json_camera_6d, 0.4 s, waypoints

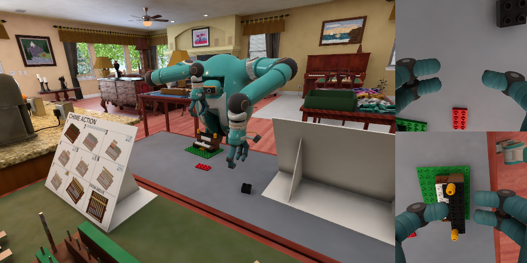R 6 -80 1050, 4 94 33, 67 -27 69, 25, tips 0 -22 129, 12 20 131, -12 20 131. L 151 123 757, 6 93 36, -57 33 -75, 42, tips 0 30 130, 12 -29 131, -12 -28 131. Base. Camera 436, -4 -94 -33
{"right": {"position": [0.006, -0.080, 1.050], "rotation": [-0.739, -0.194, 0.645, 0.672, -0.267, 0.690], "gripper": 0.025, "thumb": [0.000, -0.022, 0.129], "index": [0.012, 0.020, 0.131], "middle": [-0.012, 0.020, 0.131]}, "left": {"position": [0.151, 0.123, 0.757], "rotation": [0.820, 0.159, -0.550, -0.569, 0.332, -0.752], "gripper": 0.042, "thumb": [0.000, 0.030, 0.130], "index": [0.012, -0.029, 0.131], "middle": [-0.012, -0.028, 0.131]}, "base": [0.000, 0.000, 0.000]}

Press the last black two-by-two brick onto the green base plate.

{"right": {"position": [0.005, -0.080, 1.050], "rotation": [-0.739, -0.195, 0.645, 0.672, -0.268, 0.690], "gripper": 0.025, "thumb": [0.000, -0.022, 0.129], "index": [0.012, 0.021, 0.131], "middle": [-0.012, 0.020, 0.131]}, "left": {"position": [0.172, 0.173, 0.691], "rotation": [0.926, 0.101, -0.363, -0.376, 0.329, -0.866], "gripper": 0.042, "thumb": [0.000, 0.030, 0.130], "index": [0.012, -0.029, 0.131], "middle": [-0.012, -0.029, 0.131]}, "base": [0.000, 0.000, 0.000]}
